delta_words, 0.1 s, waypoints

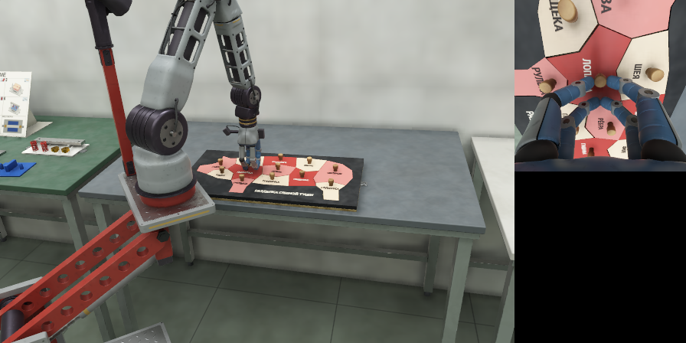R -64 697 1433, 0 100 1, 25 -1 97, 16, tips 18 -15 146, 18 16 146, -18 7 146, -18 -8 146. Base. Camera 739, -3 45 89, 100 6 0

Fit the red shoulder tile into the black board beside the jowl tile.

R right 0 open 4t500498499i500502499m500503500r500497500 B500500500
